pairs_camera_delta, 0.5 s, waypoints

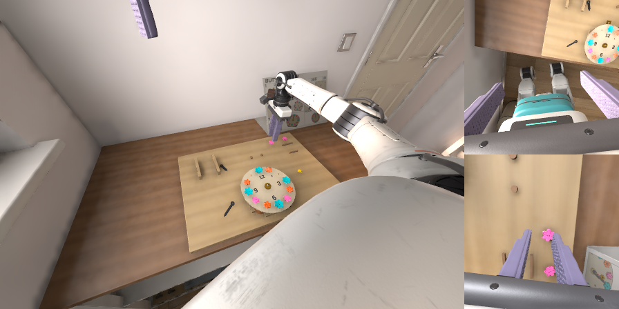R 200 -91 757, -1 73 69, -20 -67 71, 35. L -139 -98 117, 0 72 70, 80 -42 43, 128. Base. Camera 542, 0 -72 -70

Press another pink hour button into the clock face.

R: position x=+4 y=-4 z=+19 rotation rx=+0.9 ry=+0.4 rz=-0.2 | L: position x=+0 y=+0 z=+0 rotation rx=-0.1 ry=+0.0 rz=+0.0 | base forward=+0 left=+0 turn_left=+0.0
